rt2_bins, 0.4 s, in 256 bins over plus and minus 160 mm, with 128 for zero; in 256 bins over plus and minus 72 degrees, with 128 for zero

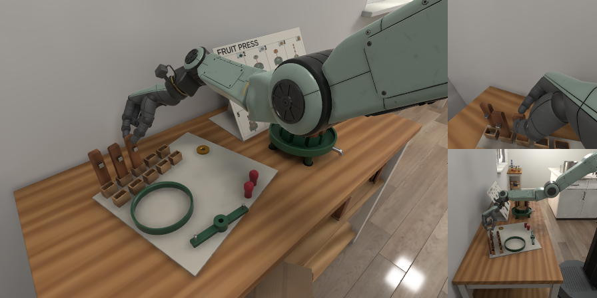R 813 71 138, -12 63 -76, 99 15 -2, 3, tips 20 41 148, 21 74 150, 8 53 89, -14 49 80. Base. Camera 231 245 518, 60 -51 -61, -66 -75 -1

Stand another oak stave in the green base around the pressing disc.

0 128 128 126 128 128 128 254 128 129 128 129 124 128 128 128 128 128 128 128 128 128 128
